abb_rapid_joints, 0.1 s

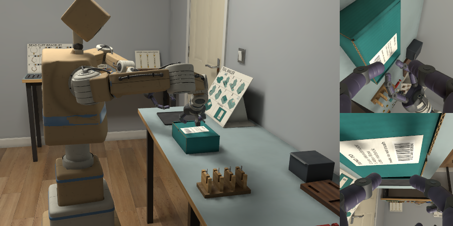R joints 102 25 -111 87 -26 18 -4, 495 -22 121, 15 71 -69, -98 21 0, 34, tips 0 -27 147, 0 24 146. L joints 100 60 -110 133 -16 -27 -61, 452 142 170, 64 -61 -47, 57 -4 82, 29, tips 0 23 146, 0 -22 146. Torso joints 436. Base. Camera -87 -1418 589, 31 91 -27, 95 -32 2
T_ROB_R: MoveAbsJ [102.0,25.1,-111.3,87.1,-26.3,18.2,-4.4], vmax, fine, tool0;
T_ROB_R: g_MoveTo 33.8;
T_ROB_R: Set_thumb [0.0,-26.6,146.5];
T_ROB_R: Set_index [0.0,23.8,146.4];
T_ROB_L: MoveAbsJ [100.1,60.1,-110.3,132.8,-15.8,-27.4,-60.9], vmax, fine, tool0;
T_ROB_L: g_MoveTo 28.6;
T_ROB_L: Set_thumb [0.0,22.9,146.3];
T_ROB_L: Set_index [0.0,-22.4,146.4];
Set_torso [435.7];
Set_base [0.0,0.0,0.0];

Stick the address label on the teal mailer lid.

T_ROB_R: MoveAbsJ [106.0,33.0,-111.0,93.2,-28.9,20.7,-5.3], vmax, fine, tool0;
T_ROB_R: g_MoveTo 35.4;
T_ROB_R: Set_thumb [0.0,-26.7,145.5];
T_ROB_R: Set_index [0.0,25.3,146.3];
T_ROB_L: g_MoveTo 28.9;
T_ROB_L: Set_thumb [0.0,22.6,146.6];
T_ROB_L: Set_index [0.0,-22.1,146.2];
Set_base [-0.1,0.1,0.0];
